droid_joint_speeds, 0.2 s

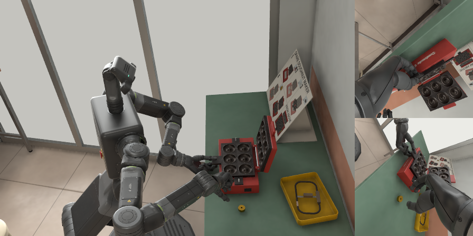R joints 81 111 -81 133 107 -41 -62, 334 -374 121, 40 -16 -90, 38 92 0, 35, tips 15 22 124, 24 72 126, 6 72 126, -10 40 66, -22 39 59. L joints 60 2 -104 115 -16 -96 -90, 379 -130 67, 90 -36 25, -23 9 97, 5, tips 15 -40 124, 22 -60 125, 6 -60 125, -10 -43 56, -22 -42 50. Torso joints 236. Base. Camera -36 -1360 1372, 17 76 -62, 94 -31 -12

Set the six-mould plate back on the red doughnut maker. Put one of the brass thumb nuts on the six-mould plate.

[-0.12, -0.63, 0.08, -0.67, 0.21, -0.42, 0.19, 0.56, 0.000, 0.000, 0.000, 0.000, 0.000, 0.000, 0.000, 0.000, 0.000, 0.000, 0.000, 0.000, 0.000, 0.000, 0.000, 0.00, 0.01, -0.01, 0.01, -0.01, 0.00, 0.01, 0.94, -0.005, 0.080, 0.030, 0.007, -0.047, 0.016, 0.000, -0.035, 0.015, 0.000, 0.000, 0.000, 0.000, 0.000, 0.000, 0.000, 0.000, 0.000, 0.00]
